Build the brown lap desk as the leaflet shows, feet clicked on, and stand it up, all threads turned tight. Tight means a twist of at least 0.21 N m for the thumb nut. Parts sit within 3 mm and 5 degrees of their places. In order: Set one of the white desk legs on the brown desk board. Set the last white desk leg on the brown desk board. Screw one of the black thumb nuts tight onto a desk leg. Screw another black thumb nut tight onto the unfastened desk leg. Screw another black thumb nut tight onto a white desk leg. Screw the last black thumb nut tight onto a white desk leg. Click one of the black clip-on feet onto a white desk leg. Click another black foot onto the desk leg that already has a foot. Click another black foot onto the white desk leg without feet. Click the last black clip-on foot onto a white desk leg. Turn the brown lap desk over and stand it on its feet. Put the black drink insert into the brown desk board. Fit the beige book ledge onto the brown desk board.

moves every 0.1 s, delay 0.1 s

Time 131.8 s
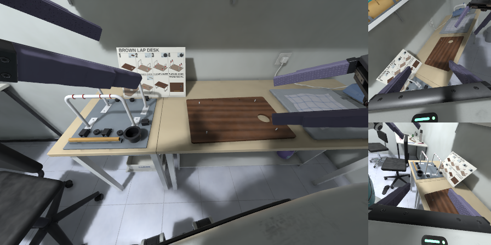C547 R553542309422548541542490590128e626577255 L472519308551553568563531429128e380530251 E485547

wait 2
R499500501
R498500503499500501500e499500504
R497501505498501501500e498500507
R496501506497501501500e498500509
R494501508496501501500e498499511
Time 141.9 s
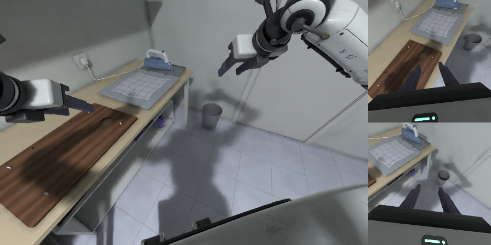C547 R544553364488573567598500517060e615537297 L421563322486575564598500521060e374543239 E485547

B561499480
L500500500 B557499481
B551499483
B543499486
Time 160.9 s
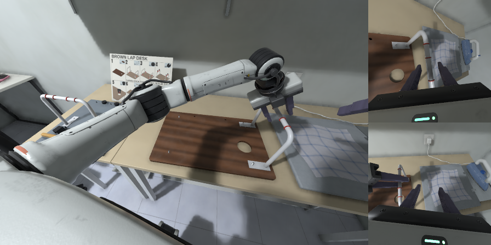C545 R616553311531573560589500454060e633538214 L594579339563576515577438488055e480547315 E522545

L483481497
L471474497500498501500
L461474499499495501500
L453481502499492501500
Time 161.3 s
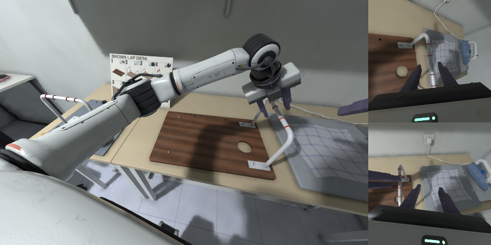C545 R616553311531573561589500454060e633538214 L582569338562576517578438491055e470544320 E522545

L446491506499490502500
L442498507498489503500
L440500508498488503500
L440500508499487503500
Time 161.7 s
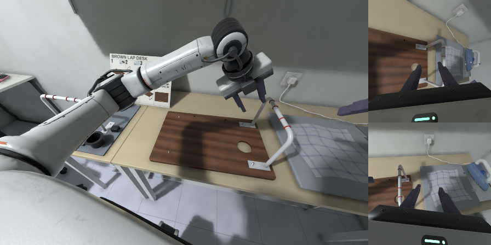C545 R616553311531573561589500454060e633538214 L557566341557578526580440505055e451545324 E522545

L440501507499488503500
L440501507498489502500
L439501507498489502500
L439501507499489503500
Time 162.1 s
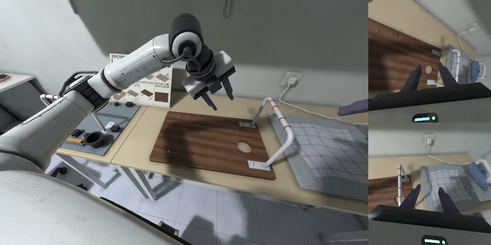C545 R616553311531573561589500454060e633538214 L534566344551579534579442518055e435546324 E522545

L440501507499489503500
L440501507498489503500
L439500508498489503500
L439501507499489502500
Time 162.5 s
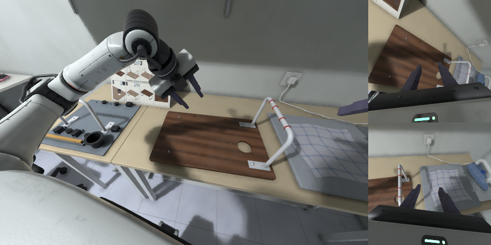C545 R616553311531573561589500454060e633538214 L507566346541582540577445532055e415546319 E522545

L440501506499489502500
L440500507499489503500
L440500507499489503500
L440500506499488502500
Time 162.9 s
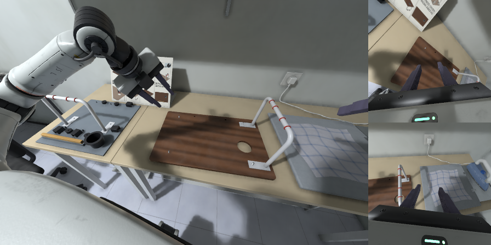C545 R616553311531573561589500454060e633538214 L477566350530583546571448547055e391543303 E522545

L440500506499488502500
L439500506498488503500
L440499507498487503500
L440500507499487503500
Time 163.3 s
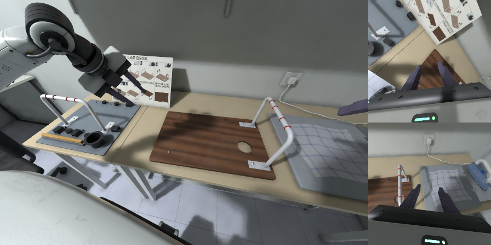C545 R616553311531573561589500454060e633538214 L454566352520585549564451559055e379538290 E522545

L439500506499487503500
L439500505499486503500
L440499506499486502500e489489468
L440499506499486502500e493492474
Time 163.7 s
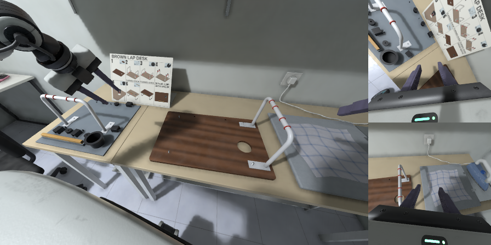C545 R616553311531573561589500454060e633538214 L423566355506586551550454573055e370530269 E522545

L439500505499486503500
L439500505499486503500
L439500505500486503500
L440499505500486503500
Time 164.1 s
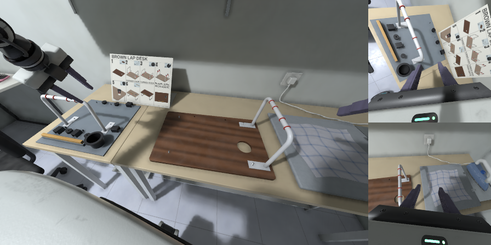C545 R616554311531573561589500454060e633538214 L396566357492587549535456583055e368527260 E522545

L440499505499486503500
L445500505499487503500e500500499
L455500503499489503500e500502501
L471499502500493502500
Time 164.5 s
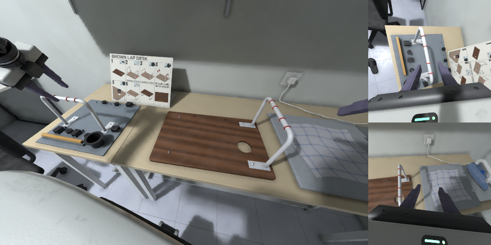C545 R616553311531573560589500454060e633538214 L374566359481587546522458588055e368525258 E522545

L488499501
hold
hold
hold
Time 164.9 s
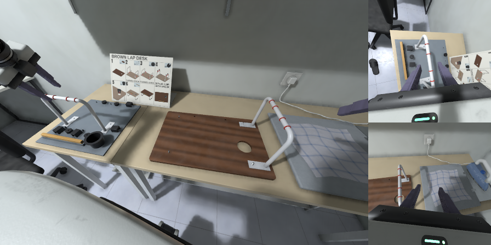C545 R616553311531573561589500454060e633538214 L369565359478587545519459589055e368526258 E522545

hold
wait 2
L498509505
L496517509500499500500
L495519510
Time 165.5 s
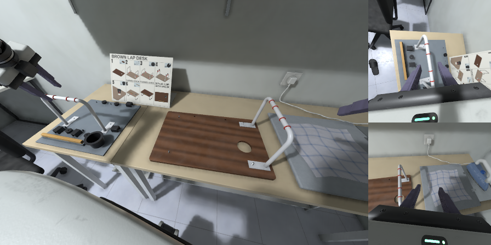C545 R616553311531573561589500454060e633538214 L369568361478587545518459589055e368526259 E522545

L496518509
L496516509500500499500
L496515508
L496514507
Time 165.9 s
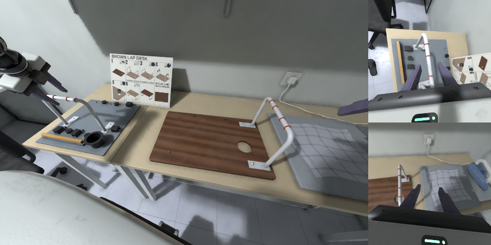C545 R616553311531573561589500454060e633538214 L367576365478587544517459589055e369527261 E522545

L497512507
L498507504
L499503501
hold
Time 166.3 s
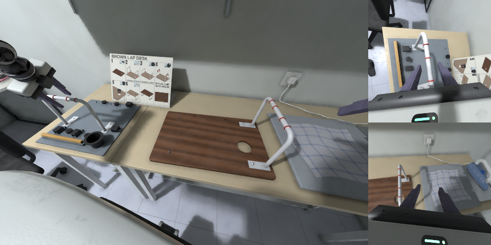C545 R616553311531573560589500454060e633538214 L365580367478587544518459589055e369527263 E522545

hold
L500500500500500500460
L500500500500500500460
L500499500500500500460
hold
L501500500500500500463
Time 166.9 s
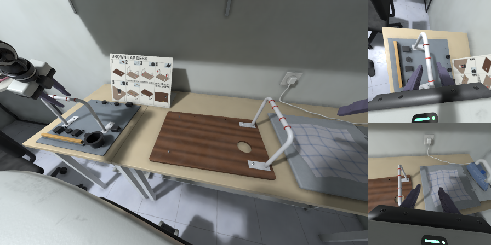C545 R616553311531573560589500454060e633538214 L365580367478587545518459589036e369527263 E522545

hold
L500498500
L500489500
L500477500
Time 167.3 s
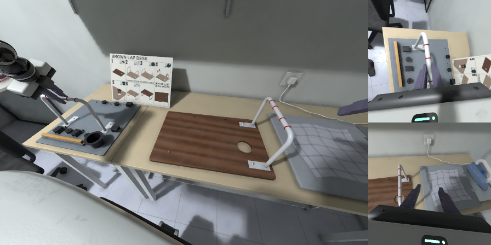C545 R616553311531573560589500454060e633538214 L366580367478587544518459589014e369527263 E522545

L500468500
L500465500
L500469500
L500477500
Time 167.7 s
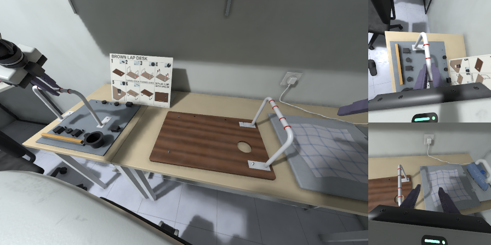C545 R616553311531573560589500454060e633538214 L366566367478587544518459589014e369528266 E522545

L500488500
L500496500
hold
L500499500
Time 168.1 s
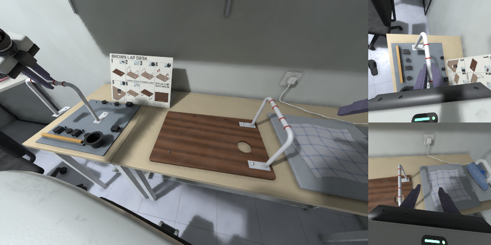C545 R616553311531573560589500454060e633538214 L366561367478587544518459589014e370529267 E522545

L502499500500501500500
L515500499500505500500
L529501499500511500500
L539501498500515500500
L544501498500517500500e499503498
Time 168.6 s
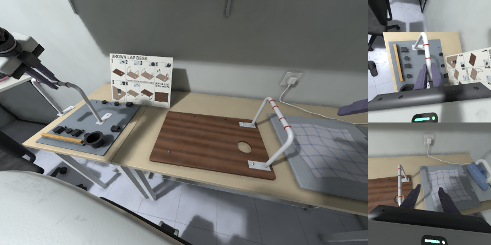C545 R616553311531573560589500454060e633538214 L374562367483587547528459587014e369528266 E522545

L545501498500517500500e500504502
L546502498500517500500e500503502
L546502497500518500500e501503505
L545501497500518499500
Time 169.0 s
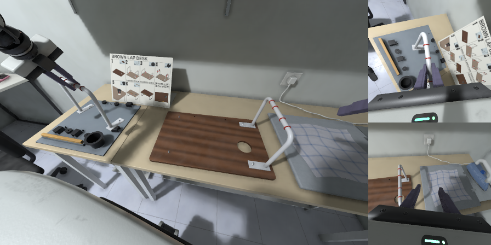C545 R616553311531573560589500454060e633538214 L392562366494587550547459578014e369529267 E522545

L545501497500517499500
L545501497500517500500
L545502497500517500500
L545502497500517500500
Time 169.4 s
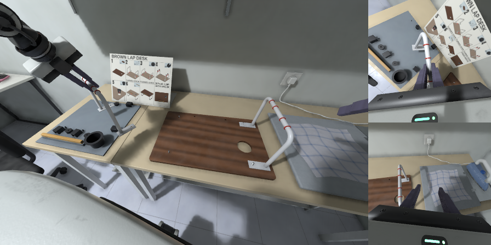C545 R616553311531573560589500454060e633538214 L414563364509587549568459560014e371532273 E522545

L545502496500518500500
L545501496500518499500
L545501496500517499500
L545501496500517500500
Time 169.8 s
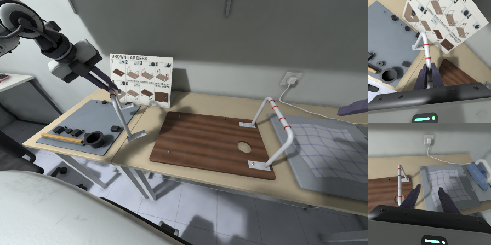C545 R616553311531573560589500454060e633538214 L432564363521587545581459542014e373534279 E522545

L545501496500517500500
L545501496500517500500e514507525
L545501495500517499500
L544501495500517499500
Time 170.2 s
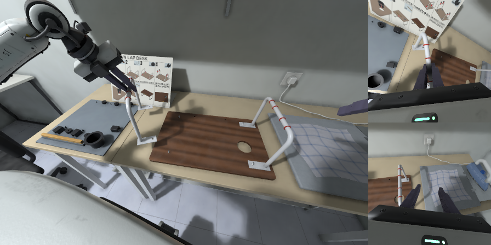C545 R616553311531573560589500454060e633538214 L455565361533587537590459517014e382539293 E522545

L542503495500517500500
L540503496501516500500
L535505496501514499500
L528508497500512499500
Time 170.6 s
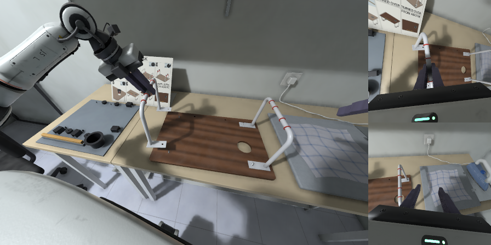C545 R616554311531573560589500454060e633538214 L473567359541587528591459494014e391543303 E522545

L517515498500507500500
L507520499
L502513499
L499504500
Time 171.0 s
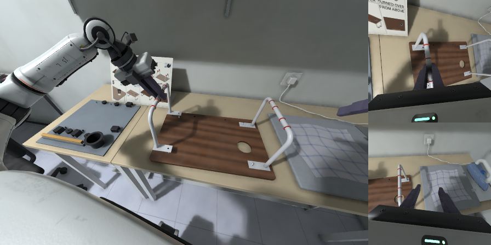C545 R616554311531573560589500454060e633538214 L479573358544587524590459485014e392545304 E522545

hold
L500499500
hold
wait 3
L501500499499501499500
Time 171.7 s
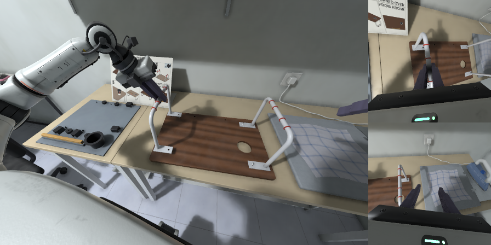C545 R616554311531573560589500454060e633538214 L479574358543587524590459486014e392546304 E522545

L501503499
L500506500
L499507500
L499508499
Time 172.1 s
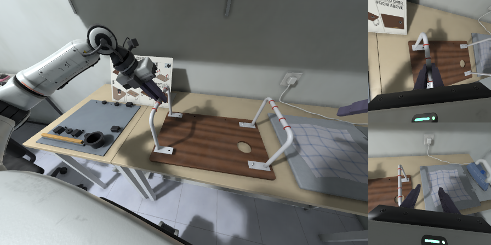C545 R616554311531573560589500454060e633538214 L480576358545586523589458485014e392546304 E522545

L500511500
L500513501
hold
L501513502
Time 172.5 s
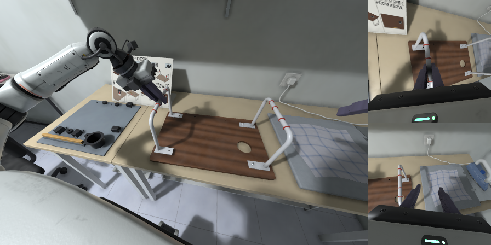C544 R616553311531573561589500454060e633538215 L479576358546586524589457484014e391546303 E522545

L501513502498499502500
hold
L501512502
L501507502
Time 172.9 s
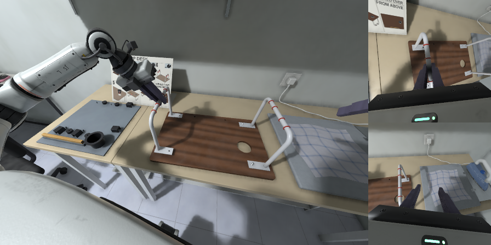C544 R616554311531573561589500454060e633538215 L479576358546586524589457484014e391546303 E522545

L501501502
L501495502
L500491501
L500492500
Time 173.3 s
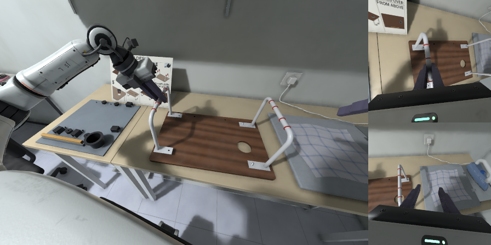C545 R616554311531573560589500454060e633538214 L479574358544587523590458486014e392546304 E522545

L500496500
hold
L500499500
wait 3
L500501500
L499503500
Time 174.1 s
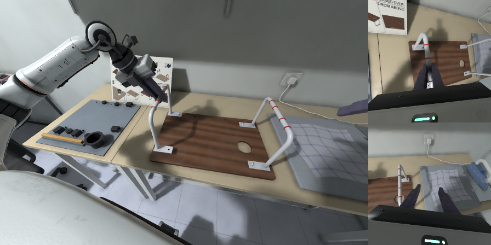C545 R616554311531573560589500454060e633538214 L480574358544587523590458486014e393546305 E522545

L499506500
L500507500
L500507499
L500507499
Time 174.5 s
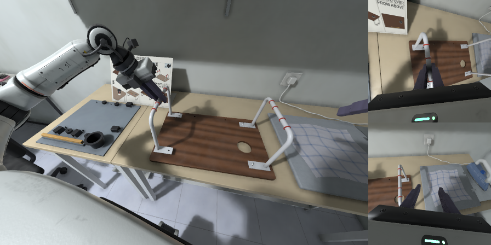C545 R616554311531573560589500454060e633538214 L479576358544587523590458486014e392546304 E522545

L500507500
L500507500
L500504500
hold
